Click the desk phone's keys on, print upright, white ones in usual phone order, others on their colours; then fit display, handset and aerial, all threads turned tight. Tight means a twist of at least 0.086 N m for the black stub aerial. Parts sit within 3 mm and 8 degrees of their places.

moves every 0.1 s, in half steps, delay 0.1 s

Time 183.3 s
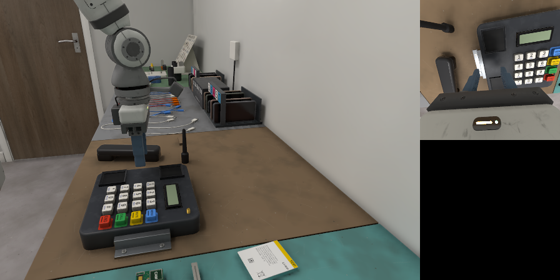C524 R457570382500600500512500401052e414433356

R449502599502512501500
R455504590502514501500
R460508575502514501500
R469510557502512501500
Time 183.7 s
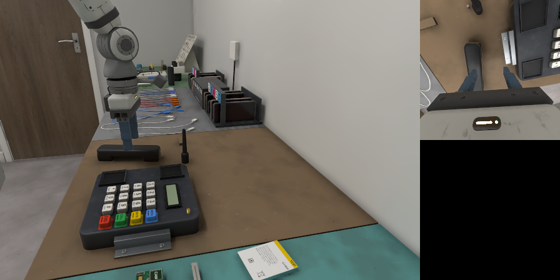C524 R445570405501600500502500400060e408435368

R480510537502508501500
R490510522500506500500
R495508509
hold
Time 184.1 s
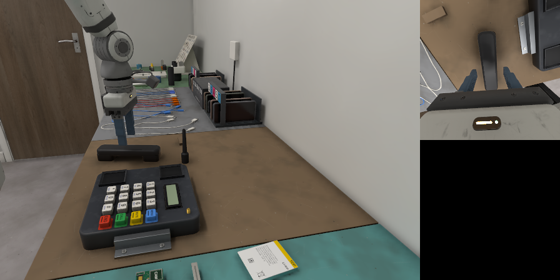C524 R442572411501600500496500400060e407436372

R501500498
hold
hold
hold
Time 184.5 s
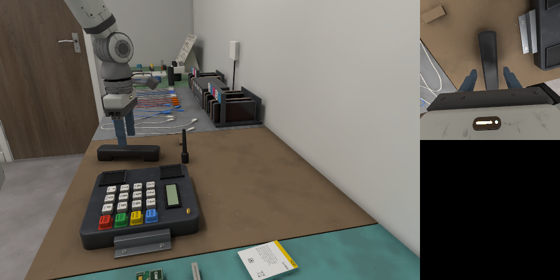C524 R442572412500600500496500400060e407437372

R500526500
R501550503502498501500
R501548503
R500528500
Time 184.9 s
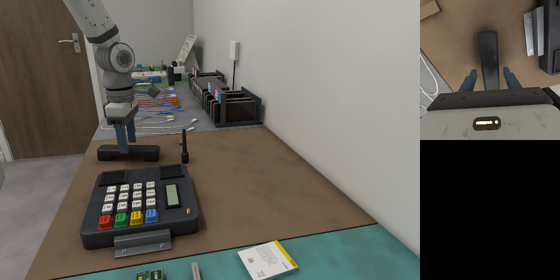C524 R442579412500600500496500400060e410439375

R499510497500500500500
hold
hold
R500500500500500500477
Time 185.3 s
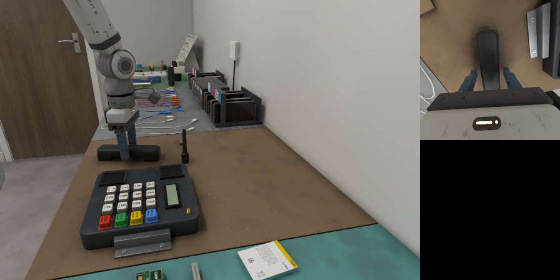C524 R442581412500600500496500400060e412441377

hold
hold
hold
R500498500500500500493
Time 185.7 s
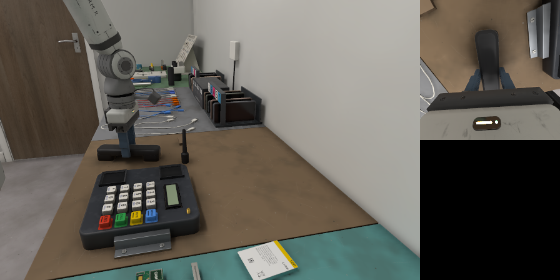C524 R442581412500600500496500400041e412441377

hold
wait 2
R500486500
R501472498
R503456491500496500500
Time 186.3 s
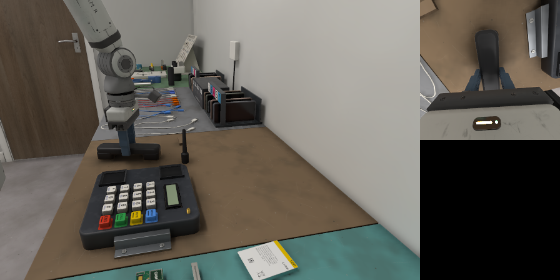C524 R442579412500600500496500400041e411440376

R510446478500492500500
R521446454500490500500
R534452429500488500500
R543468411498488499500
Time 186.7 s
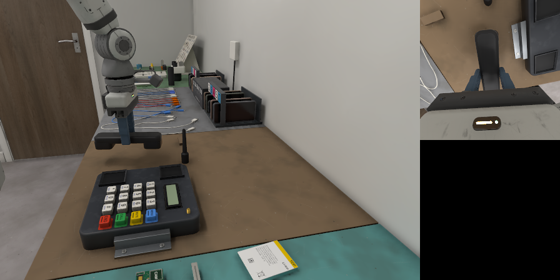C524 R445569405500600501503501400041e408435368

R545486406498488499500
R543498409498488499500
R541502415498488499500
R534506429498488499500
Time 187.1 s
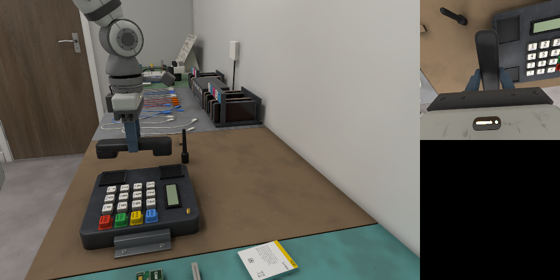C524 R454566385500600500512500401041e409431357

R526510446498488499500
R517512466500490500500
R509512480500494500500
hold
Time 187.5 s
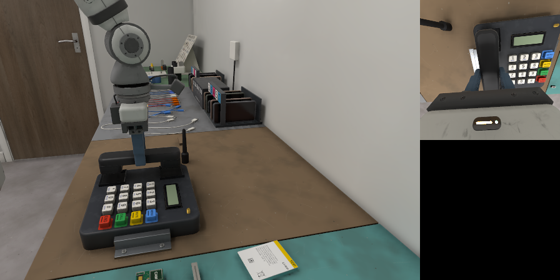C524 R459568375499600500519501402041e413432352

R501502498
hold
hold
R500506500
R500512500
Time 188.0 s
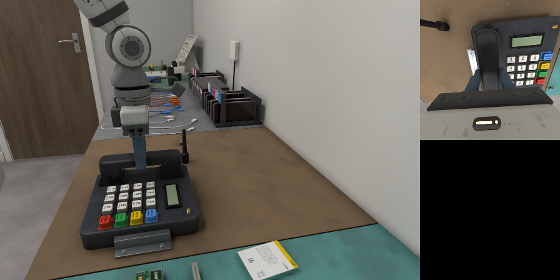C524 R460569374500600500520500402041e415433352

R500516500
R500514500
R500510500
R500508500
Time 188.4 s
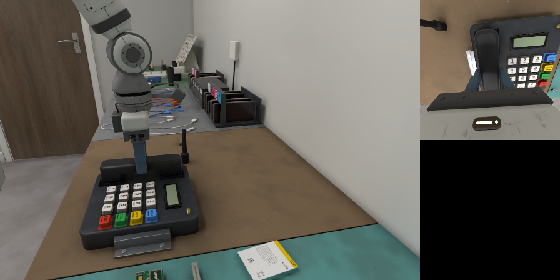C524 R460572374500600500520500402041e417434353

hold
hold
R500502500500500500511
hold
